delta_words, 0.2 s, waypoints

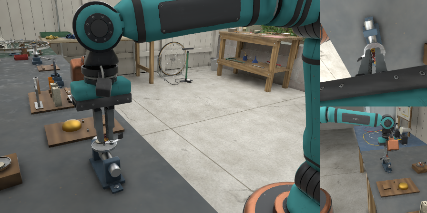R -114 252 461, 0 100 0, -87 0 -50, 9. Camera 356, 1 37 93, 100 -2 0

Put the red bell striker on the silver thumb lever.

R down 7 close 3
